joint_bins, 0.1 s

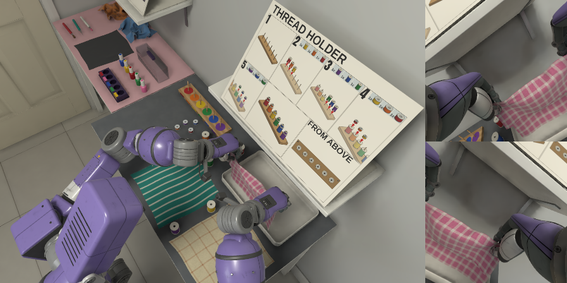R joints 152 43 -74 96 -120 84 -127, 685 -177 190, 32 -2 -95, 95 -6 32, 1, tips 16 41 123, 21 57 124, 4 58 124, -13 54 121. L joints 148 21 -68 85 53 -88 55, 697 22 191, 32 -3 -95, -94 6 -32, 0, tips 15 -42 122, 21 -56 125, 5 -59 124, -12 -55 122. Torso joints 125. Base. Camera 311 -368 1081, 34 45 -83, 79 -61 0

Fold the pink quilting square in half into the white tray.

127 129 128 126 127 126 126 0 128 128 128 128 128 128 128 128 128 128 128 128 128 124 127 123 127 130 127 1 128 128 128 128 128 128 128 128 128 128 128 128 129 128 128 128
